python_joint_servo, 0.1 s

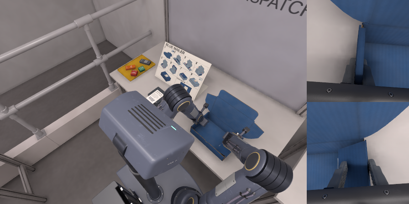R joints -21 35 -4 117 -88 25 96, 502 -108 875, 53 -1 -85, -2 -100 0, 42. L joints -39 47 -34 117 20 -3 -8, 506 126 822, 50 -1 -87, -2 -100 0, 9. Torso joints 475. Base. Camera -48 -148 1831, 33 50 -80, 76 -65 -9
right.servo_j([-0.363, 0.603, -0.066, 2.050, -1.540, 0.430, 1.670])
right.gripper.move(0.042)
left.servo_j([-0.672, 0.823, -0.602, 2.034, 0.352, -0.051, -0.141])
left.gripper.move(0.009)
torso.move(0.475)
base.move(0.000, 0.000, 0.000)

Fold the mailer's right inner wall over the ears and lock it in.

right.servo_j([-0.358, 0.657, -0.090, 2.053, -1.682, 0.409, 1.814])
right.gripper.move(0.041)
left.servo_j([-0.652, 0.827, -0.573, 2.055, 0.346, -0.132, -0.142])
left.gripper.move(0.007)
